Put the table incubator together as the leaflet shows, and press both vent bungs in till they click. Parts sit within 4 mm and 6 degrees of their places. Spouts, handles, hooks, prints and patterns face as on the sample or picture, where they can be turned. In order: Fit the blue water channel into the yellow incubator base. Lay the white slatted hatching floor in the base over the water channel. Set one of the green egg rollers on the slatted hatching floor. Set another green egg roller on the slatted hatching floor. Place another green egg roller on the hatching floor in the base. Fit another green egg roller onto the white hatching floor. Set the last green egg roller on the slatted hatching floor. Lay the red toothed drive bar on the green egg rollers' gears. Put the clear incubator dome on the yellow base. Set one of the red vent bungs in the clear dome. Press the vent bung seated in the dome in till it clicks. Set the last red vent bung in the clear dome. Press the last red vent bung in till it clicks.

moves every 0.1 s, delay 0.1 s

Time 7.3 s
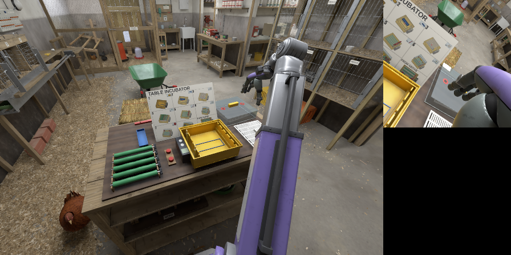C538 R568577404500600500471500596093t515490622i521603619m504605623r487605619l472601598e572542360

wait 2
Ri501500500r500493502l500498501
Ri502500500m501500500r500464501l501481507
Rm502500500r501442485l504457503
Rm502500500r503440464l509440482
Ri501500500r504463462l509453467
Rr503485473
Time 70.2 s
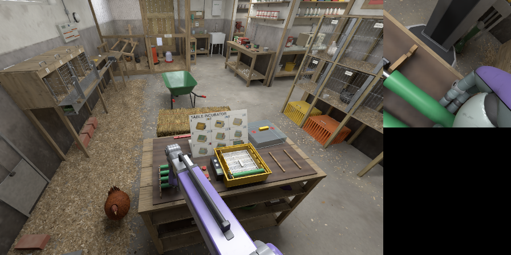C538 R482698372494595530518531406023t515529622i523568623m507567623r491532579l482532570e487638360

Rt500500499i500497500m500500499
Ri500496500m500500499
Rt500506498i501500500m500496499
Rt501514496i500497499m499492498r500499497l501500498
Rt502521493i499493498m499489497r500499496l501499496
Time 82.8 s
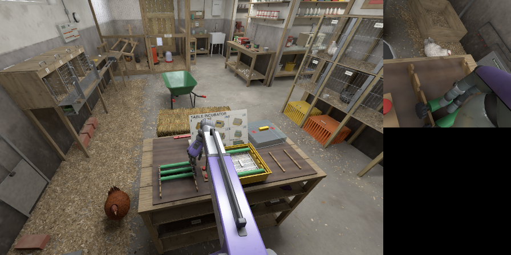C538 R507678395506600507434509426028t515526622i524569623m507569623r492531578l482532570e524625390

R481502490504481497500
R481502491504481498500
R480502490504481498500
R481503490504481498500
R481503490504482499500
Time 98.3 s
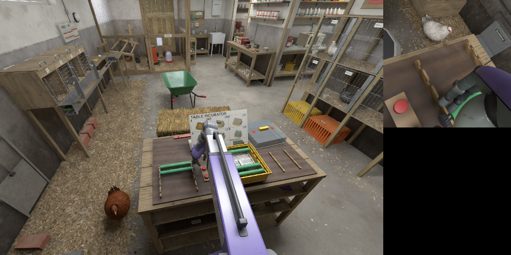C538 R514677394520597514421525444028t515526622i524569623m507569623r492531578l482532570e526621380

R479502499500480499500
R478502499500480500500
R478502499501481500500
R479502499501481500500
R479502499501480500500
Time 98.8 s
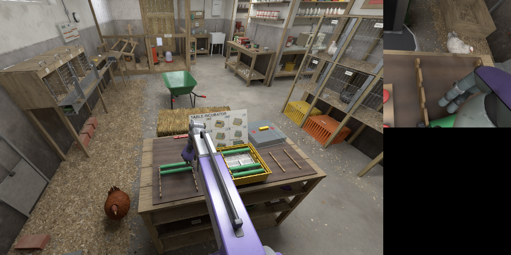C538 R502678394515596522447527420028t515526622i524569623m507569623r492531578l482532570e511622382

R479502499501480500500
R479503499501480500500
R479504499501481500500
R479505499501481500500
R479506499501480500500
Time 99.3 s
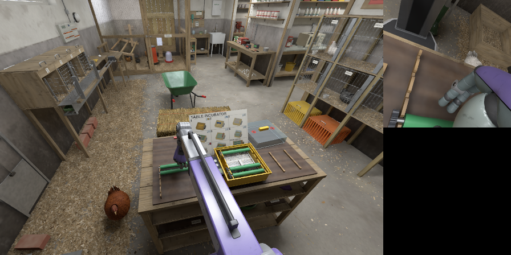C538 R489680394505596528483529406028t515526622i524569623m507569623r492531578l482532570e497623383

R480507500501480500500
R481509500502481500500
R482511499501484500500
R488512499501488500500
R493511500501493501500
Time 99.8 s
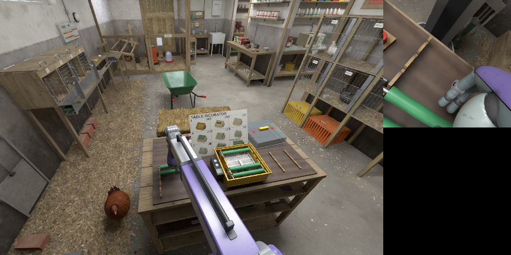C538 R478686394496595530514530406028t515526622i524569623m507569623r492531578l482532570e483627382

R498507499
R500502499
R501499499500500500500
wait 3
R502499500
hold
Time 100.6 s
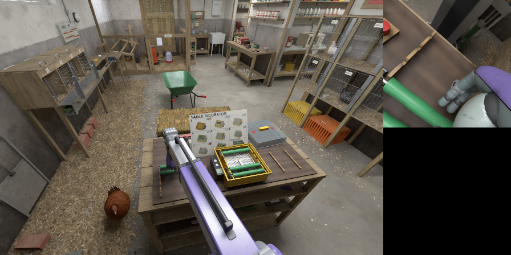C538 R477688394494595531518531407028t515526622i524569623m507569623r492531578l482532570e481630381

hold
hold
R502504499t500498500i500502500m500502500
R502510499
R502517499499500500500
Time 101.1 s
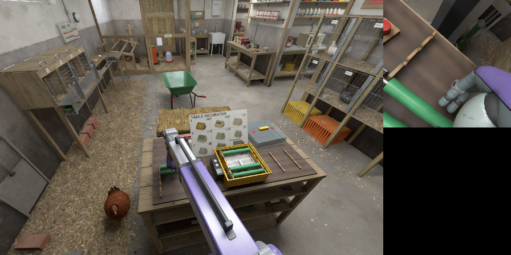C538 R477690394494595531518531407030t515525622i524570623m507570623r492531578l482532570e482631381

R501520499
R501518500
R501512500
R502506499
hold
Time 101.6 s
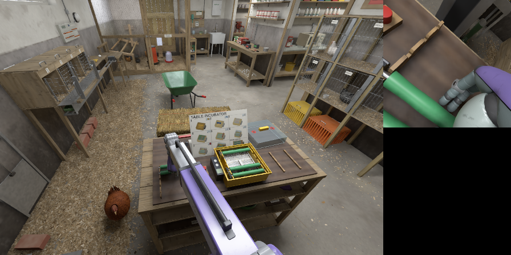C538 R477698394494595530518530406032t515524622i524571623m507571623r492531578l482532570e482638382

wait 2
Rt500503500i500497500m500497500
Rt500505500i500495500m500496500
Ri500495500m500496500
Rt500504500i500495500m500496500
Rt500503500i500495499m500496500
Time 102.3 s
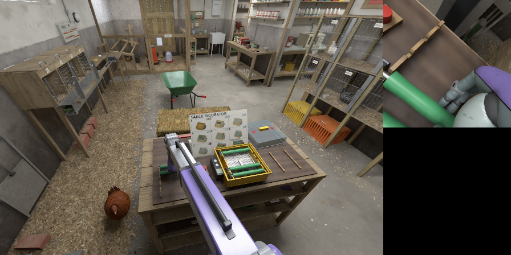C538 R478698394494595530518530406024t515528622i524567623m507567623r492531578l482532570e482639381

Rt500499500i500499500m500495500
Rt500505498i499497499m500499499r500500499
Rt501513496i498494499m499496498r500499496l501500497
Rt502520493i498490497m499492496l502499496
Ri499489498r500499496
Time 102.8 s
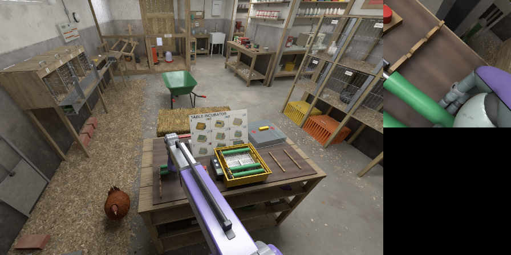C538 R478698394494595530518530406021t515529621i524565623m507565623r492531577l482532570e482639381

R501495500m500491497r500499496l502499496
R501487500r500499496l501499496
R501475499r500499496l501499496
R502462499500501500500r500499496l501500496
R505453500501505500500m499491496r500499496l501500497
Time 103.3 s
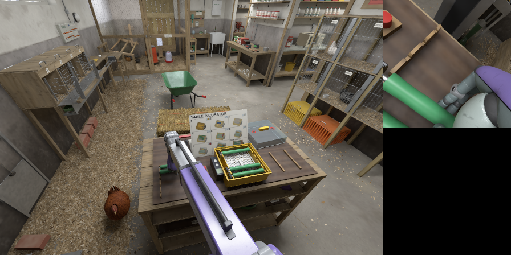C538 R478693394494595530518530406019t515530621i524563623m507564623r492529572l483530563e482634381

R510449501500509501500r500499496l501500497
R516453502500513501500r500499496l500500498
R519461504499517501500
R521470504499519501500r500500497l500501499
R521478505498519501500
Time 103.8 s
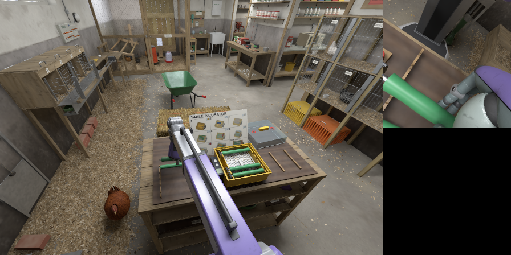C538 R483669395499595530500530405019t515530621i524563623m506564622r492528567l483530558e489614383

R522484504497519501500
R522488505497520501500r500501497
R522491504497520501500
R521494504498519501500
R521495504498519501500
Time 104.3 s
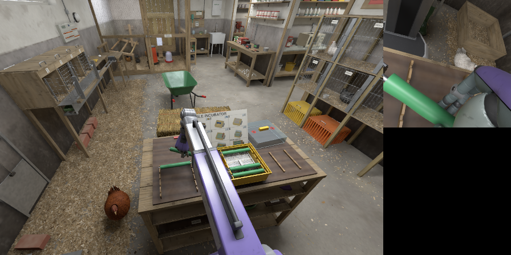C538 R495661397507597525465526410019t515530621i524563623m506564622r492529564l483531557e503608387

R521496505498519502500
R522498505497519502500
R522499505497519502500
R522500504497519502500
R521501504497519502500
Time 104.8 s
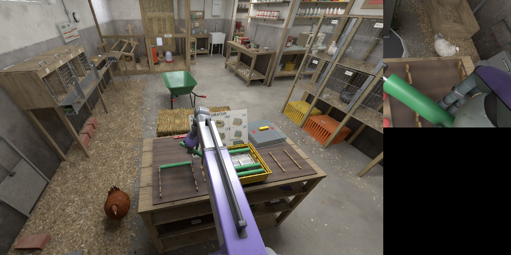C538 R506660400511598517436520426019t515530621i524563623m506564622r492529564l483531557e518608390

R521502504498519502500
R522503505499519502500
R523503504499519503500
R522502504500519503500
R521502504501519503500t504519494
